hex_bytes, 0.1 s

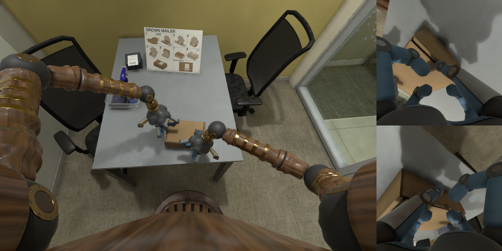R 24 945 353, -37 93 3, -92 -37 7, 15, tips 0 -1 179, 34 0 132, 0 34 132, -35 0 133. L -136 914 472, 22 96 -15, -97 23 4, 12, tips 0 -2 177, 35 0 132, 0 -35 132, -34 0 132. Base. Head 0 62. Camera 1005, 0 88 47, 100 0 0

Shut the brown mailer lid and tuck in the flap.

8057E8839800800800ECA8008008008008008008008008008068067F4800800800800800800DC1800800800800800800800800800800800800800800800800800
